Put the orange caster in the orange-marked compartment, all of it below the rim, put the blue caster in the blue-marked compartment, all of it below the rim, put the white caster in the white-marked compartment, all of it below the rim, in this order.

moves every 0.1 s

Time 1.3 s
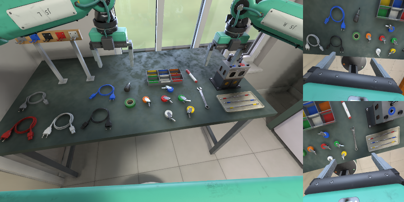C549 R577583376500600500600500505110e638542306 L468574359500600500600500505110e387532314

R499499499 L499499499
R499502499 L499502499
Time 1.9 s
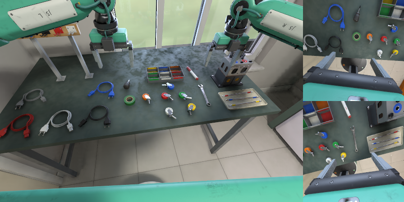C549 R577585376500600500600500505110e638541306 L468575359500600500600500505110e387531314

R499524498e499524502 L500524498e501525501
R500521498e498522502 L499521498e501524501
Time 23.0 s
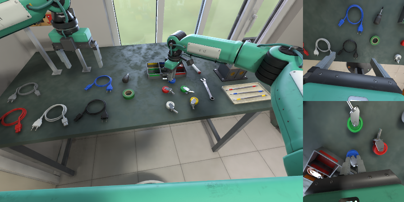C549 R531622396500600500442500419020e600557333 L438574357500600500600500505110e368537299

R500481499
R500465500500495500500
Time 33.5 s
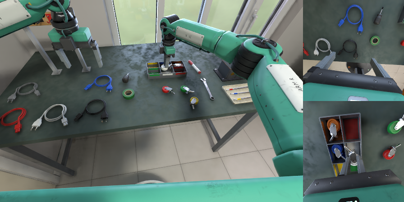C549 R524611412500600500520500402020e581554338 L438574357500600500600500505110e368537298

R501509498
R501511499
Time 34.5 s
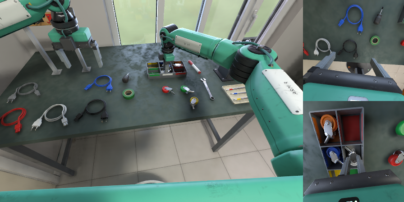C549 R524620412500600500522500402020e581559338 L438574357500600500600500505110e368537299

R501501499499500500510
R501501499500500500503
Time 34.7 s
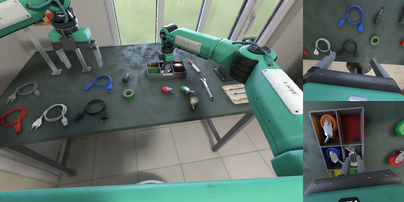C549 R524620412500600500522500402029e581559338 L438574357500600500600500505110e368537299

R501497499
R501490499
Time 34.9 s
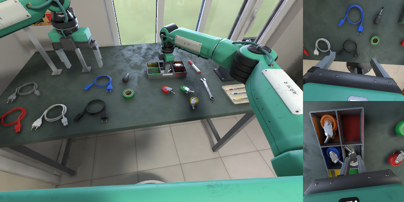C549 R524620412500600500522500402023e581558338 L438574357500600500600500505110e368537299

R501480499
R500470498
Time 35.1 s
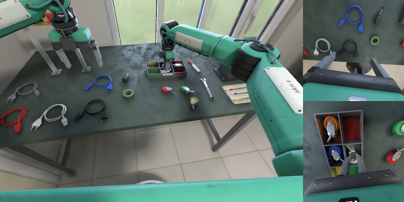C549 R524615412500600500522500402023e581557338 L438574357500600500600500505110e368537298

R501463496500500500527
R503458491e505477498
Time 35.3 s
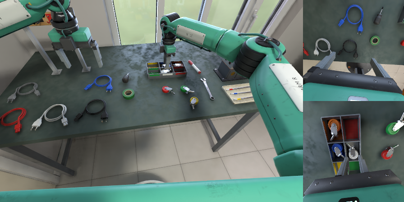C549 R524607411500600500522500402041e582553338 L438574357500600500600500505110e368537299

R504460486
R505464481
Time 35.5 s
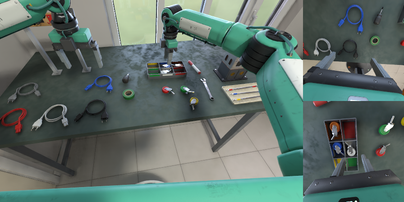C549 R525599408500600501522500402050e585548337 L438574357500600500600500505110e368537299

R505472480
R505478484
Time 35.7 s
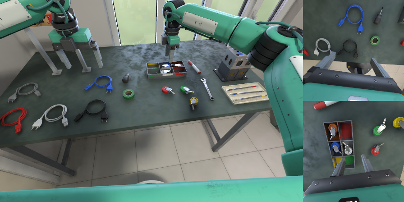C549 R526594404500600501522501402050e589545336 L438574357500600500600500505110e368537299

R503486489
hold
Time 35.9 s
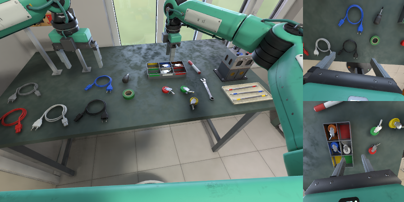C549 R526591402500600501522500402050e591543335 L438574357500600500600500505110e368537299

hold
hold
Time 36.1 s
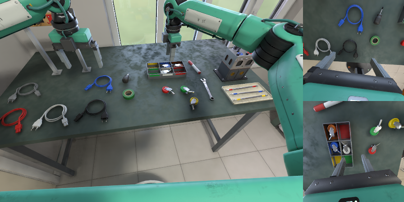C549 R526591402500600500522500402050e591543335 L438574357500600500600500505110e368537299

R501499499
hold
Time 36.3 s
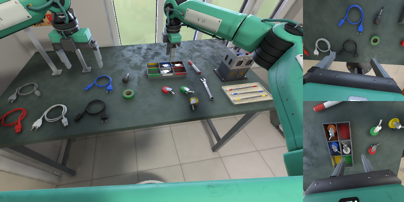C549 R526591402500600500522500402050e591543335 L438574357500600500600500505110e368537299

hold
hold
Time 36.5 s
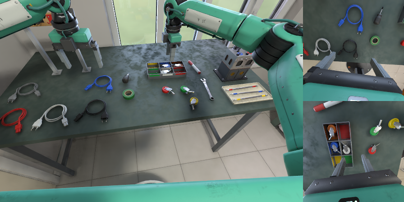C549 R526591402500600500522500402050e591543335 L438574357500600500600500505110e368537299

hold
hold
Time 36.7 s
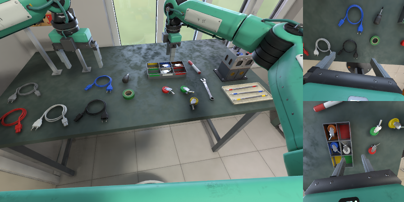C549 R526591402500600500522500402050e591543335 L438574357500600500600500505110e368537299

done
